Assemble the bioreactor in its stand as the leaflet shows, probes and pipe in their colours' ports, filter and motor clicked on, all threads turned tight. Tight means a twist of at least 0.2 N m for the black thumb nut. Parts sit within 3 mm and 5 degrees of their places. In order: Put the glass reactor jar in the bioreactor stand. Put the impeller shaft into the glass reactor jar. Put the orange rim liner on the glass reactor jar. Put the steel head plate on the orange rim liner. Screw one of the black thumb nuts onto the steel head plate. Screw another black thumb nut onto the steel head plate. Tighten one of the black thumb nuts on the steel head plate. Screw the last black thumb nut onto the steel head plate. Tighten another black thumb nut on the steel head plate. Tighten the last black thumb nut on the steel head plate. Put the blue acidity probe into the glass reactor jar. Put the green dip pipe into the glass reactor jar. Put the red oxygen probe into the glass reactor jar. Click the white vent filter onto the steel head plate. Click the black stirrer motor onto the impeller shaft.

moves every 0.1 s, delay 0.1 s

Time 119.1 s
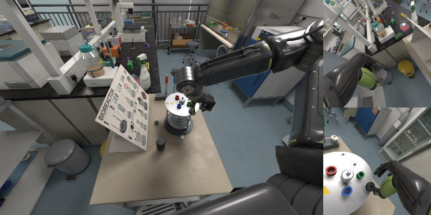C546 R541599342500600500591500542042t505517623i523574626m506574625r490540566l478539559e585521314 L382539301500600500526500403032t515477624i521429625m504430625r488429621l473428609e369547233 E485546

R497499517t511497501e493498502
R506499516t512504501
R512500511t509508501
R516499503t504509500
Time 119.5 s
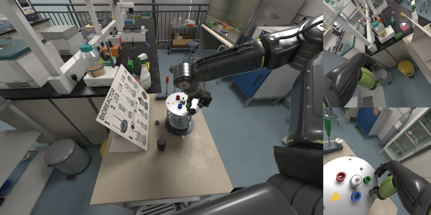C546 R542599348500600500591500542045t518514625i523574626m506574625r490540566l478539559e585520313 L383539301500600500526500403032t515477624i521429625m504430625r488429621l473428609e370547232 E485546

R516499496t501507500
R513499490t497504500
R508499487t495501500
R501500485t494499500
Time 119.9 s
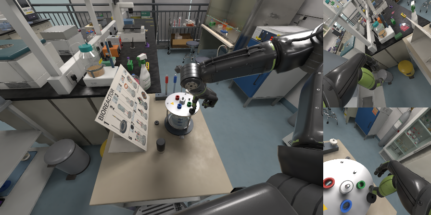C546 R547599346500600500591500542036t519523624i523574626m506574625r490540566l478539559e590521311 L382539301500600500526500403032t515477624i521429625m504430625r488429621l473428609e369547232 E485546

R495500485t494497500
R489500488t495494500
R484500493t496491500
R483500500t499488501
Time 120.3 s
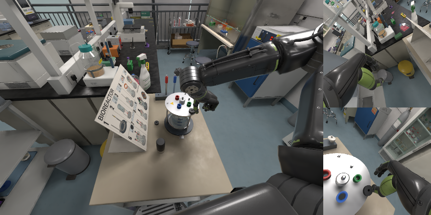C546 R544599341500600500591500542032t510526623i523574626m506574625r490540566l478539559e587520312 L382539301500600500526500403032t515477624i521429625m504430625r488429621l473428609e369547232 E485546

R484500507t503488501
R489499508t507490502
Rt511495501
Rt511501501
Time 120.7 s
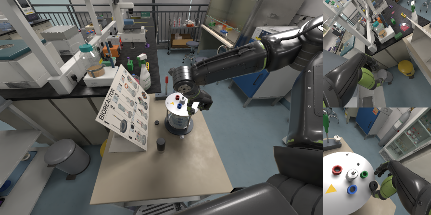C546 R540599343500600500591500542048t512511624i523574626m506574625r490540566l478539559e584520314 L382539302500600500526500403032t515477624i521429625m504430625r488429621l473428609e370547232 E485546

Rt507504500
Rt505506500
Rt502507500
R499499499t500509500
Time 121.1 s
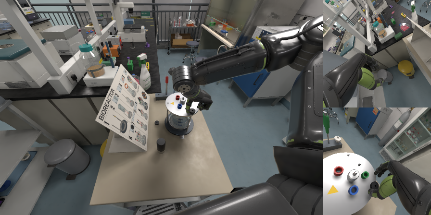C546 R540599343500600500591500542047t519512625i523574626m506574625r490540566l478539559e584520314 L383539301500600500526500403032t515477624i521429625m504430625r488429621l473428609e369547232 E485546

R495499499t499509500
R495497499t498509499
R498492499t498507499e497493498
R501488499t498505499
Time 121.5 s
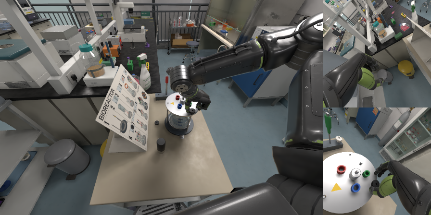C546 R538598343500600500591500542039t518520624i523574626m506574625r490540566l478539559e582519314 L382539301500600500526500403032t515477624i521429625m504430625r488429621l473428609e369547232 E485546

R502486499t498503499
R502490499t498501500
R501495499t499497500
Rt499496501
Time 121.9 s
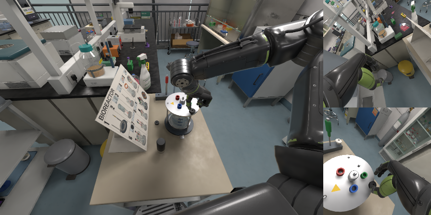C546 R538594343500600500591500542036t515522624i523574626m506574625r490540566l478539559e583517313 L382539301500600500526500403032t515477624i521429625m504430625r488429621l473428609e369547232 E485546

hold
hold
hold
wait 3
R496497506499496500500t500501500i500499500m500499500
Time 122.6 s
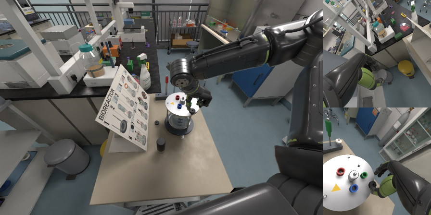C546 R538594343500600500591500542040t515519625i523574626m506574625r490540566l478539559e583517313 L383539301500600500526500403032t515477624i521429625m504430625r488429621l473428609e369547232 E485546

R489494513499492500500
R482491520499488499500
R478489526498485499500
R475488530497483499500
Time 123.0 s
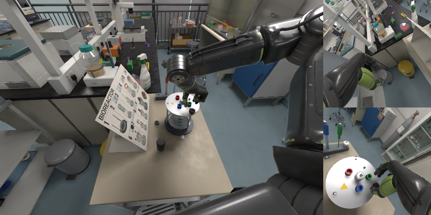C546 R532591350501600498584500554038t515520625i523573626m506573625r490540566l478539559e577517315 L382539301500600500526500403032t515477624i521429625m504430625r488429621l473428609e369547232 E485546

R474488530498482498500e478497506
R473489526498482498500e477496505
R471489520499482499500
R468492509499482499500
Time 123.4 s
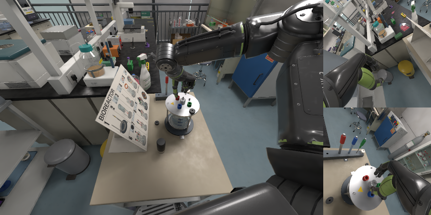C546 R520587362505600495567500574038t515520625i523573626m506573625r490540566l478539559e568516317 L383539301500600500526500403032t515477624i521429625m504430625r488429621l473428609e369547232 E485546

R466495498499482498500
R463497489499482498500
R462499484499482498500e476497501
R466504483499482497500e478498500
